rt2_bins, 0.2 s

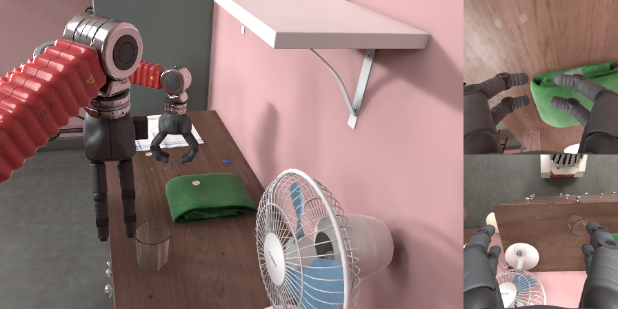R 473 -247 320, 0 0 -100, 0 100 0, 126, tips 18 -74 147, 18 74 147, -18 74 147, -18 -74 147. L 658 227 77, -3 -17 -99, 97 -23 1, 31, tips 18 23 131, 18 -24 130, -18 -24 131, -18 24 131. Camera 462 -781 716, 30 81 -51, 95 -29 9

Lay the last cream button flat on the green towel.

0 128 128 128 128 128 128 0 128 128 128 128 128 128 128 128 128 128 128 128 117 162 123 125 129 141 191 128 128 128 128 128 128 128 128 128 128 128 128
